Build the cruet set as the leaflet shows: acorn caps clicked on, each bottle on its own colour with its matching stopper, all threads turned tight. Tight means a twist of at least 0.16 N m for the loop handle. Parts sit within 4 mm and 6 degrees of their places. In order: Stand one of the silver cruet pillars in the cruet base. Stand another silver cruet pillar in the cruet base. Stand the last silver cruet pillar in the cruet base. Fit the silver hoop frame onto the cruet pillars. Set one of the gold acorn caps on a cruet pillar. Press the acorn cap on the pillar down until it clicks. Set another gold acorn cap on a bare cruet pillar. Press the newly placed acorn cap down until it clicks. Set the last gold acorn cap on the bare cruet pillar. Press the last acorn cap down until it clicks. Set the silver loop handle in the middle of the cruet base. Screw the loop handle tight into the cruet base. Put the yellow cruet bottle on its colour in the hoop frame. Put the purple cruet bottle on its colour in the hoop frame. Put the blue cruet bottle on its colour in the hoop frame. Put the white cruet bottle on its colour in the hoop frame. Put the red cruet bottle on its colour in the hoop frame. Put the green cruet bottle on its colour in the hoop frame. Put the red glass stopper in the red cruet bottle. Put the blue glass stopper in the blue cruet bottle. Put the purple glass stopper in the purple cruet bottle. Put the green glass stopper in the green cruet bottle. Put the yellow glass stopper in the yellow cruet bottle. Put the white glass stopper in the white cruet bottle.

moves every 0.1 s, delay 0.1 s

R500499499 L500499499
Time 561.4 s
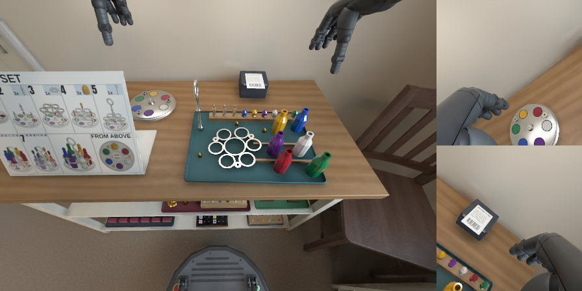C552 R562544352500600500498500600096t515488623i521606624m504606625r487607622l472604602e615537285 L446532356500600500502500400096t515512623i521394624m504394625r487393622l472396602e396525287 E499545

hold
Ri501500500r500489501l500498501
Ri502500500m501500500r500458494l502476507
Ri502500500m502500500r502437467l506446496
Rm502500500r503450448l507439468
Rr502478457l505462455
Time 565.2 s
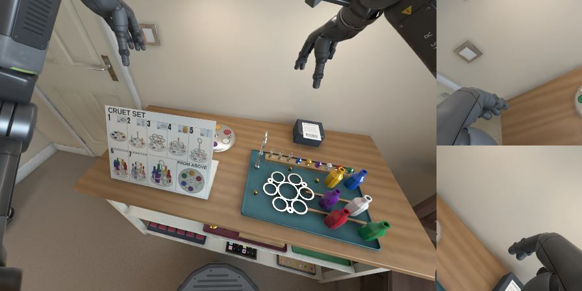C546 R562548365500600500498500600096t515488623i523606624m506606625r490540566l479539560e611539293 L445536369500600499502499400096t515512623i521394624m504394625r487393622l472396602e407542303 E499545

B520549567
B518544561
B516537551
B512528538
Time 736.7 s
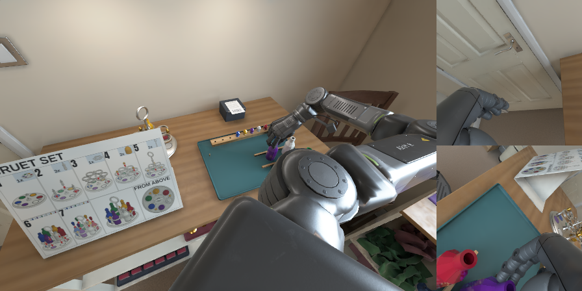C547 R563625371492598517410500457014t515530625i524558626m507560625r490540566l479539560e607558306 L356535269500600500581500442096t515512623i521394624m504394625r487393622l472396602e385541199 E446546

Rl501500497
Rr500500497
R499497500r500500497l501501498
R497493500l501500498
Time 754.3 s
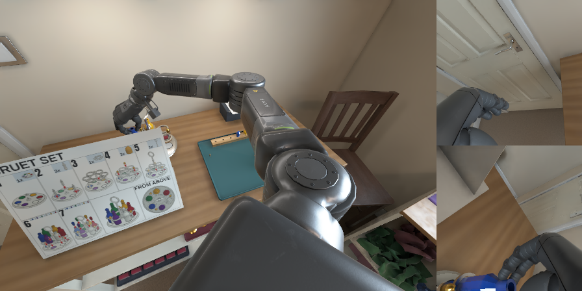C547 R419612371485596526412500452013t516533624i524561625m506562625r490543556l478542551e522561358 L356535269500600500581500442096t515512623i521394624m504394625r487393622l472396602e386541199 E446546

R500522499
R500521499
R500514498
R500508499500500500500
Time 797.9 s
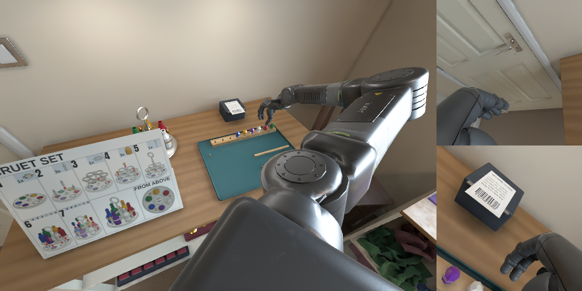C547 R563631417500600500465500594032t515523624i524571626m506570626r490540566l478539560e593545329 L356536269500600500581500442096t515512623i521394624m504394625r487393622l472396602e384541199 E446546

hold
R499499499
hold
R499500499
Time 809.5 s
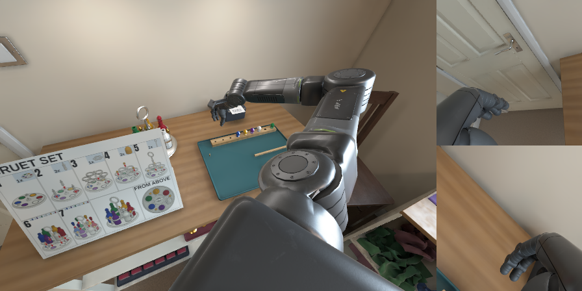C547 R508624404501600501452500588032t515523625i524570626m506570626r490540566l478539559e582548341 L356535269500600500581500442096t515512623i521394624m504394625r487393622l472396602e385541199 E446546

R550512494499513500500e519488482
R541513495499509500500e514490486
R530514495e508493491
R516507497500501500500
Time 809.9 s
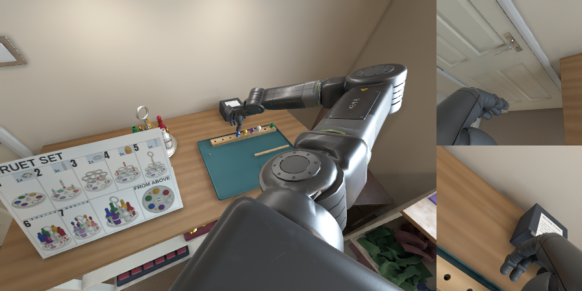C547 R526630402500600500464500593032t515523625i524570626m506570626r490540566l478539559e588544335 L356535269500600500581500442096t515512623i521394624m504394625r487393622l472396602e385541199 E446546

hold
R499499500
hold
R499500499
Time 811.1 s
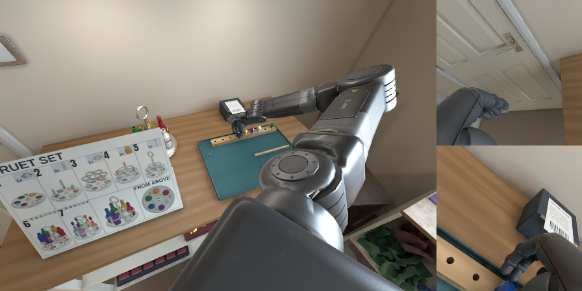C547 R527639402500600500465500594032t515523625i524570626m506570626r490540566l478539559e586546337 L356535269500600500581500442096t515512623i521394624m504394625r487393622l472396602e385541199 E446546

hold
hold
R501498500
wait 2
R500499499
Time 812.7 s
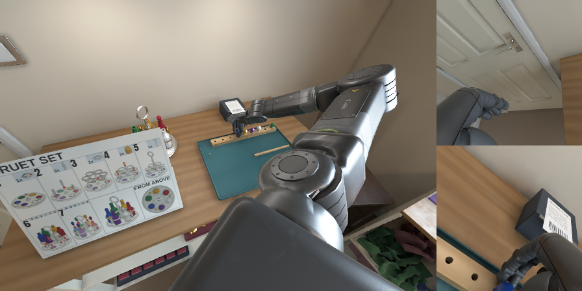C547 R527639402500600500465500594015t515529625i524558626m506560626r490540566l478539559e586546337 L356535269500600500581500442096t515512623i521394624m504394625r487393622l472396602e385541199 E446546

Rt501515496i499495498m500495498
Rm500494498r500500497l501501497
R500497499t501512497i499494498r500500497
R500494499m500493497r500500497l501500498
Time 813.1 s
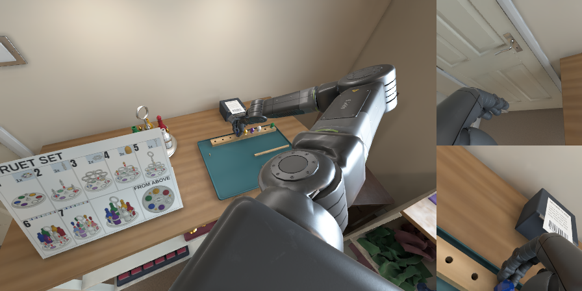C547 R527639402500600500465500594013t515532624i524559626m506561626r490540562l479540556e586546337 L356535269500600500581500442096t515512623i521394624m504394625r487393622l472396602e385541199 E446546

R500489499r500500497l500500498
R499484499
R498473498r500501497l500500498
R494465496500499499500
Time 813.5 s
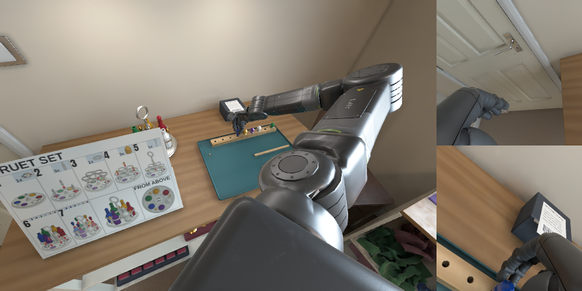C547 R527632402500600500465500594013t515531624i524558626m506561626r490541559l479540554e588544335 L356535269500600500581500442096t515512623i521394624m504394625r487393622l472396602e385541199 E446546

R481466489500495499500r500501498l500501498
R466472482500489500500
R457481477500485500500r500501498
R454489476500483500500
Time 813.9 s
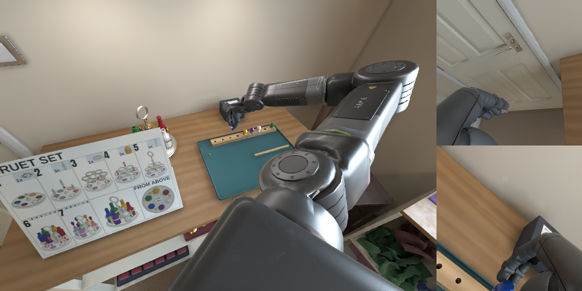C547 R515620396501600501453500588013t515531624i524558626m506561626r490542557l478541552e588543335 L356535269500600500581500442096t515512623i521394624m504394625r487393622l472396602e385541199 E446546

R455493477500482500500t502512497r499501499l500501499
R457493478500481500500
R459492478500481500500
R462492479499481501500
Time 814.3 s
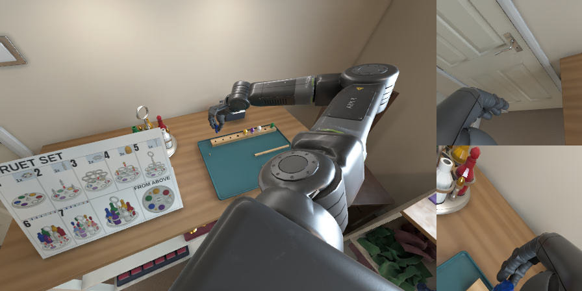C547 R497618387501600501431500572013t516531625i524558626m506561626r490542556l478542551e583546340 L356535269500600500581500442096t515512623i521394624m504394625r487393622l472396602e385541199 E446546

R462493480499481501500
R464493481500482500500
R464493481500482500500
R465493481500481501500
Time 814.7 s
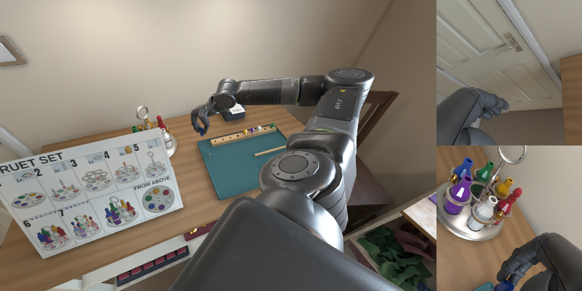C547 R481615378500600500414500551013t516531625i524558626m506560626r490542556l478542551e576551345 L356535269500600500581500442096t515512623i521394624m504394625r487393622l472396602e385541199 E446546

R465493482500481501500
R465493481500481500500
R465493481500482500500e473509514
R465493481500482500500
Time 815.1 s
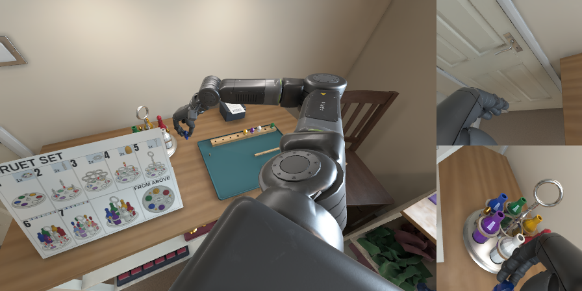C547 R468613372500600500404500528013t516531625i524558626m506560626r490542556l478542551e569556350 L356535269500600500581500442096t515512623i521394624m504394625r487393622l472396602e385541199 E446546

R464492481500482500500
R462494481500481500500
R461493484500482501500
R459492486500482501500
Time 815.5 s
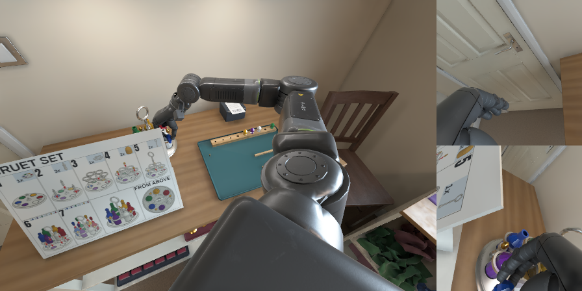C547 R450611364500600500400500498013t516531625i524558626m506560626r490542556l478542551e551561356 L356535269500600500581500442096t515512623i521394624m504394625r487393622l472396602e385541199 E446546

R455491492500482500500
R452490500500482500500
R452490512500482500500
R456491521501484500500e438499498
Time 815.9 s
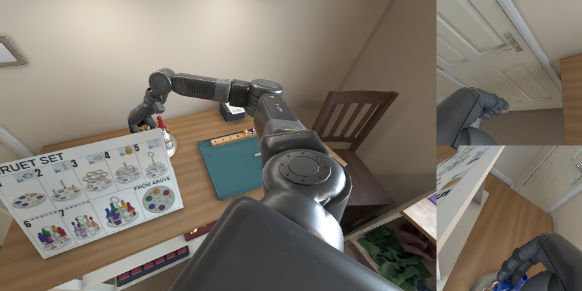C547 R430607364500600499404500471013t516531625i524558626m506560626r490542556l478542551e528565358 L356535269500600500581500442096t515512623i521394624m504394625r487393622l472396602e385541199 E446546

R464495522501489501500
R473499518501494501500
R486500510
hold
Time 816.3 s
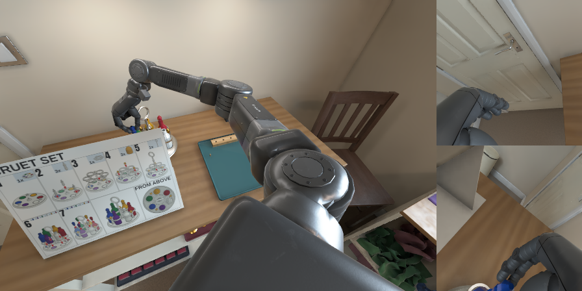C547 R418607371500600500408500460013t516531625i524558626m506560626r490542556l478542551e511564356 L356535269500600500581500442096t515512623i521394624m504394625r487393622l472396602e386541199 E446546

hold
hold
hold
hold
R500501499
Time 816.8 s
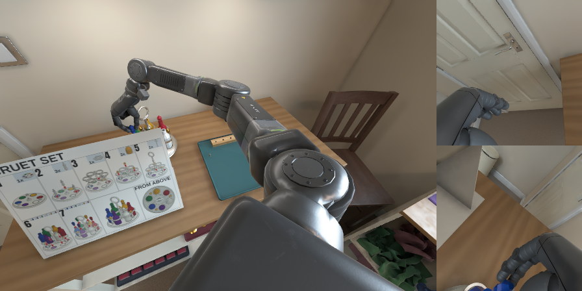C547 R418607372500600500408500461013t516531625i524558626m506560626r490542556l478542551e511564356 L356535269500600500581500442096t515512623i521394624m504394625r487393622l472396602e386541199 E446546

R501503499
R501504499
R501504499
R501504499
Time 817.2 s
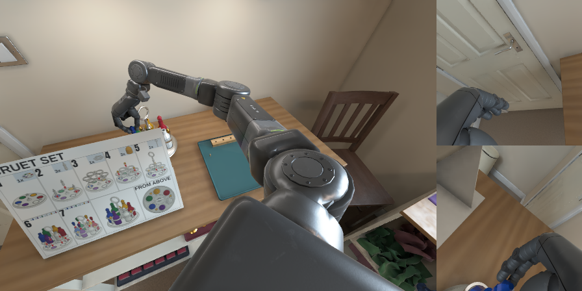C547 R418608372500600500408500461013t516531625i524558626m506560626r490542556l478542551e511565356 L356535269500600500581500442096t515512623i521394624m504394625r487393622l472396602e386541199 E446546

R501505499
R501505499
R500504499
R499503499
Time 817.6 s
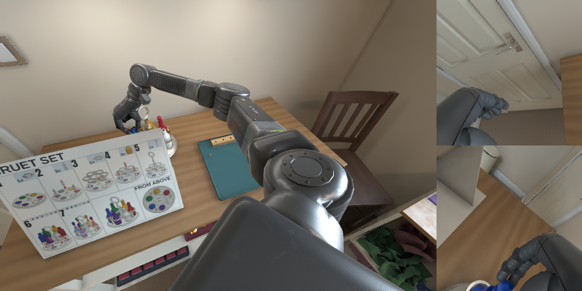C547 R418611372500600500408500461013t516531625i524558626m506560626r490542556l478542551e511566355 L356535269500600500581500442096t515512623i521394624m504394625r487393622l472396602e386541199 E446546

R499504500
R500504500
R501504499
R501504498
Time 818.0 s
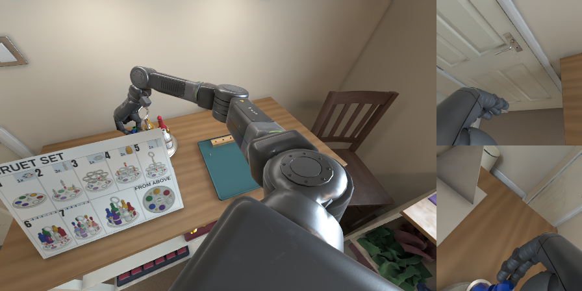C547 R418613372500600500408500461013t516531625i524558626m506560626r490542556l478542551e511567355 L356535269500600500581500442096t515512623i521394624m504394625r487393622l472396602e386541199 E446546

R501504499
R501504499
R501503499
hold
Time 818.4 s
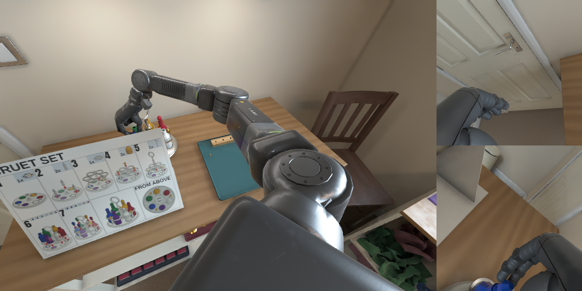C547 R418615372500600500408500461013t516531625i524558626m506560625r490542556l478542551e511568355 L356535269500600500581500442096t515512623i521394624m504394625r487393622l472396602e386541199 E446546

hold
R501500499500499500500t500507498i499496499m500497499
R501500499500498500500t500501500i500499500m500499500
R500500499500498500500t500499500i500501500m500501500
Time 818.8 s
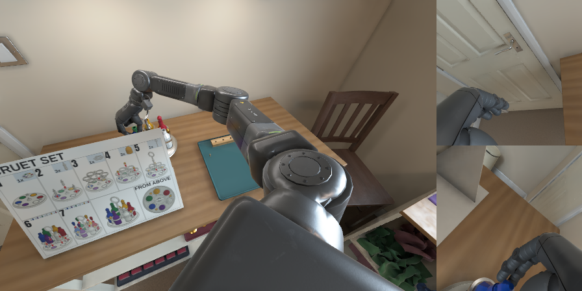C547 R418616372500600500409500460014t516531625i524559626m507561626r490542556l478542551e510569355 L356535269500600500581500442096t515512623i521394624m504394625r487393622l472396602e386541199 E446546

R500499499500498499500t500499500i500502500m500502500
R501498499t500498500i500502500m500502500
R501494499t500498500i500503500m500503500
R502479498t500494500i500509500m500507500r500499502l500499502
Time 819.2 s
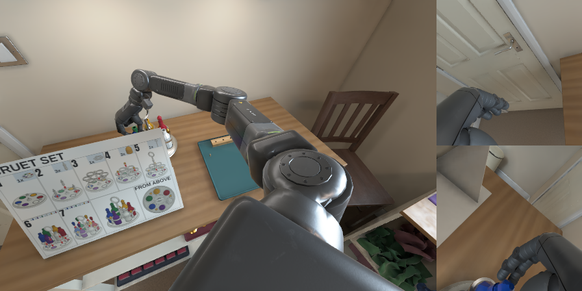C547 R418615372501600500409501458019t516528625i525561626m507563626r490542556l478542551e510568355 L356535269500600500581500442096t515512623i521394624m504394625r487393622l472396602e386541199 E446546

R504465496i499509500m500507500r500499504
R515461488500503501500t499496500r501497505l501498505e521483508
R528469480500506500500r500499506l501499503
R540486477500510500500
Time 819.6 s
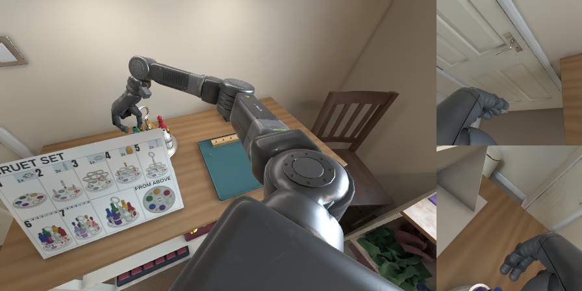C547 R424602368500600500408500462032t515523625i524570626m507570626r490540562l478540555e519562358 L356536269500600500581500442096t515512623i521394624m504394625r487393622l472396602e386541199 E446546

R546501478500513500500r500501503l500500502
R550510487499516500500r500500502
R551512497499517500500r500500502
R551512506499518500500l500500502
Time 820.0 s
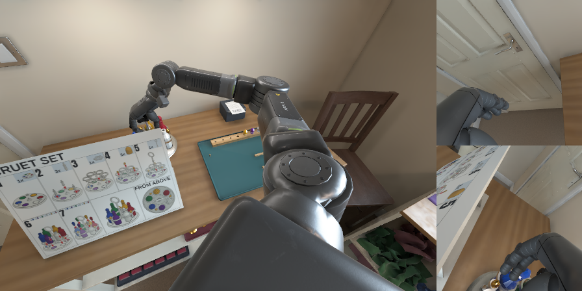C547 R444604363500600500401500483032t515523625i524570626m507570626r490540565l478540557e544562357 L356535269500600500581500442096t515512623i521394624m504394625r487393622l472396602e385541199 E446546

R549511511500518500500
R547510515500518500500
R545509517500518499500l501499501
R543509518500519499500
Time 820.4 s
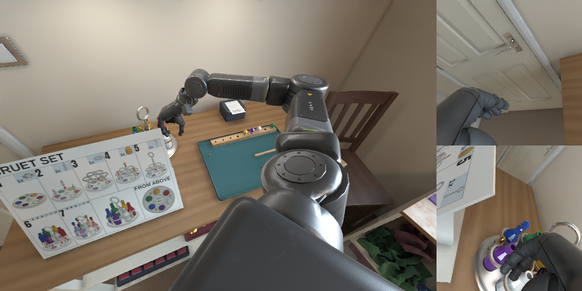C547 R464609369500600500401500510032t515523625i524570626m507570626r490540566l478540559e564557352 L356535269500600500581500442096t515512623i521394624m504394625r487393622l472396602e385541199 E446546

R541508519500519500500
R541508519500519500500
R541508518500519500500
R541508518500519500500
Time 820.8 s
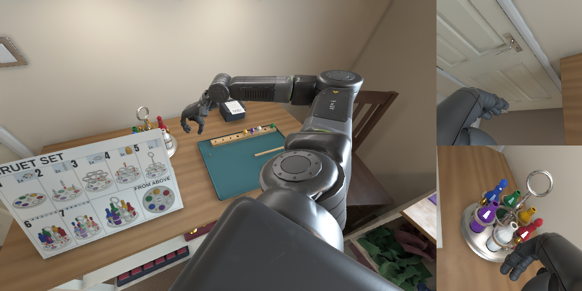C547 R482613378500600500407500538032t515523625i524570626m507570626r490540566l479539560e577551345 L356536269500600500581500442096t515512623i521394624m504394625r487393622l472396602e385541199 E446546

R540508518500518500500e521490484
R541509519500518499500
R541508519500519499500
R543509519500519499500
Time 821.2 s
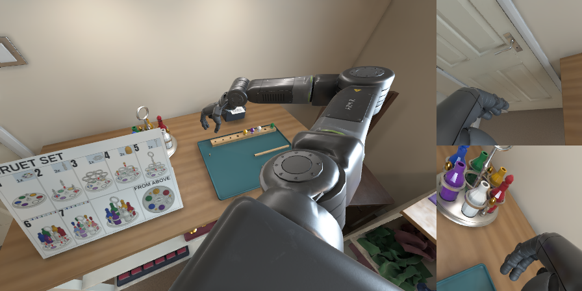C547 R499617386500600499421500562032t515523625i524570626m507570626r490540566l479539560e585546338 L356535269500600500581500442096t515512623i521394624m504394625r487393622l472396602e385541199 E446546

R544509520501519500500
R545510521501519500500
R546509522500518500500
R547510522500518500500
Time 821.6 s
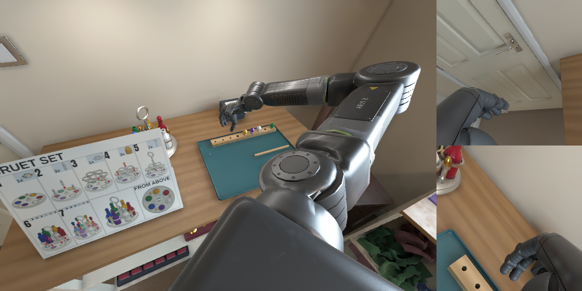C547 R518622396500600500441500581032t515523625i524570626m507570626r490540566l479539560e590541333 L356535269500600500581500442096t515512623i521394624m504394625r487393622l472396602e385541199 E446546

R548510522500517499500e507498492
R547510522501515499500
R545511522501513500500
R539513518500509500500
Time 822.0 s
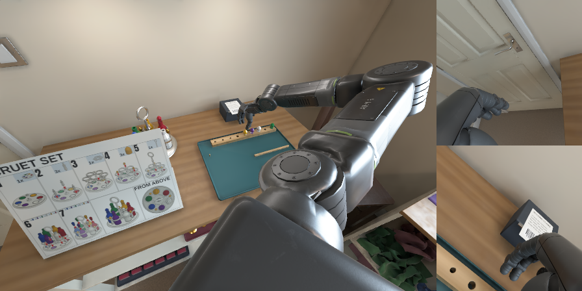C547 R538627406500600500461500592032t515523625i524570626m507570626r490540566l479539560e592541330 L356535269500600500581500442096t515512623i521394624m504394625r487393622l472396602e385541199 E446546

R529513513500505500500
R515508506
hold
hold
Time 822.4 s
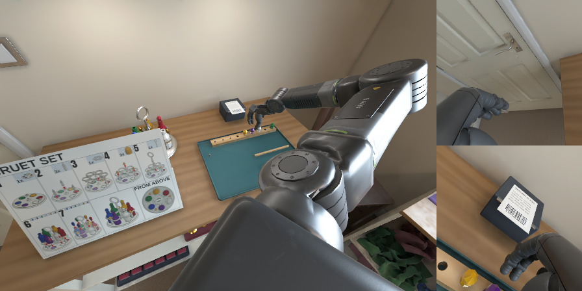C547 R546631409499600500465500594032t515523625i524570626m507570626r490540566l479539560e591541331 L356535269500600500581500442096t515512623i521394624m504394625r487393622l472396602e385541199 E446546

R499498499
hold
R499500500
R498508499500500499500
R498515499
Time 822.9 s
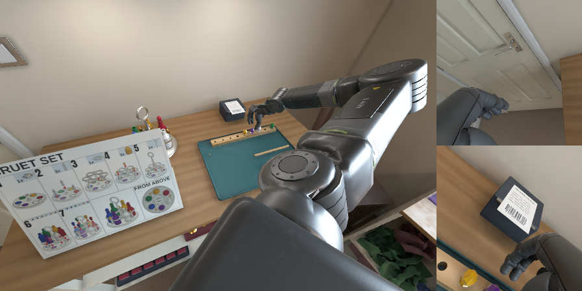C547 R546631410500600500465500594032t515523625i524570626m507570626r490540566l479539560e591541332 L356535269500600500581500442096t515512623i521394624m504394625r487393622l472396602e385541199 E446546

R498518499
R499516500
R499510499
hold
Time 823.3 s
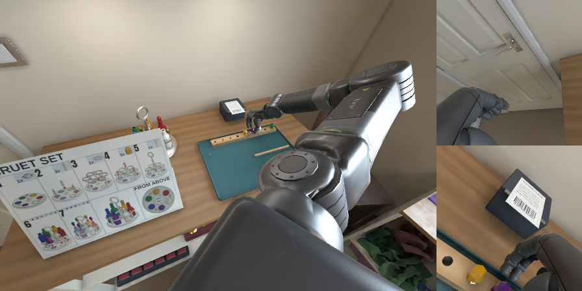C547 R546639409500600500465500594032t515523625i524570626m507570626r490540566l479539560e588544334 L356535269500600500581500442096t515512623i521394624m504394625r487393622l472396602e385541199 E446546

hold
hold
Rt500505500i500495500m500496500
Rt500507500i500493500m500494500
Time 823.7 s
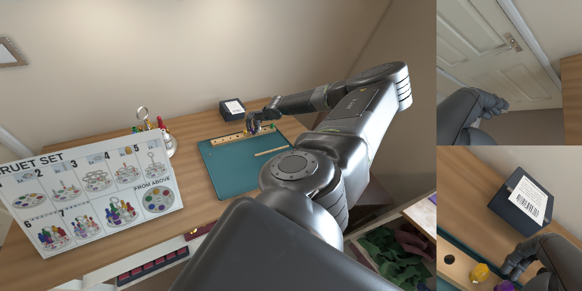C547 R546639409500600500465500594030t515524625i524569626m507569626r490540566l479539560e588544334 L356535269500600500581500442096t515512623i521394624m504394625r487393622l472396602e385541199 E446546

Rt500507499i500493499m500494499
Rt500506499i500493499m500494499
Rt500505500i500494500m500494500
Rt500499500
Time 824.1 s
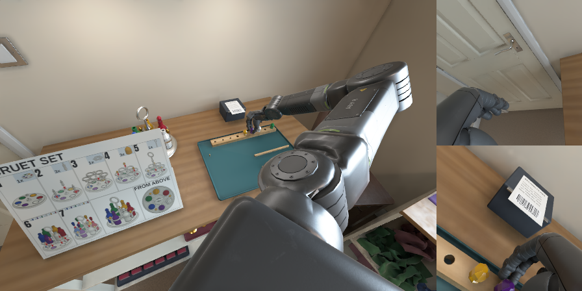C547 R546639409500600500465500594016t515530625i524561626m507562625r490540566l479539560e588544334 L356535269500600500581500442096t515512623i521394624m504394625r487393622l472396602e385541199 E446546

Rt500501499i500500499m500499499
Rt501507498i499499499m500499499r500500499l500500499
Rt501513497i499498499m500498498r500500497l501500497
Rt501512497i499496499m499496498
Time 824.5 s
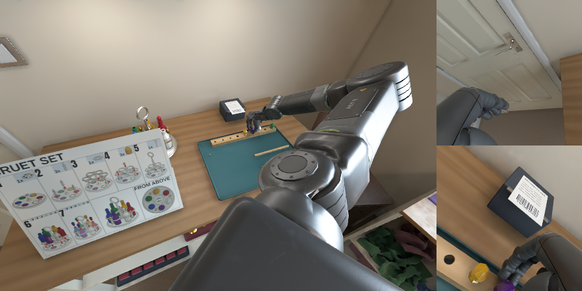C547 R546639409500600500465500594015t515532624i523560625m507562625r490540565l479539558e588544334 L356535269500600500581500442096t515512623i521394624m504394625r487393622l472396602e385541199 E446546

Ri499494498m499494497r500500497l501501497
R499497499i499493498m500493498r500500497l501500497
R499494499t500506499i500495499m500495499l500500498
R500489499t500507498r500500497l500500498
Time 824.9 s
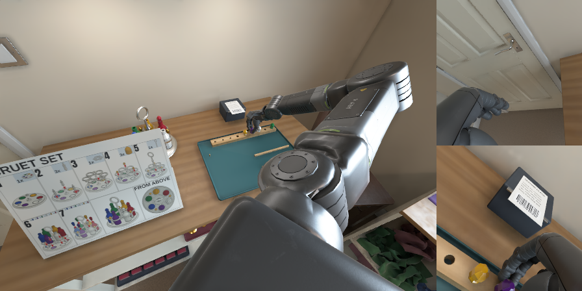C547 R545639409501600500465500594014t515532624i523560625m506562625r490540561l479539555e588544334 L356535269500600500581500442096t515512623i521394624m504394625r487393622l472396602e385541199 E446546

R500484499i499497499l500500498
R498473499i499497499r500501497l500501498
R493465497
R479466492500504500500e507497491
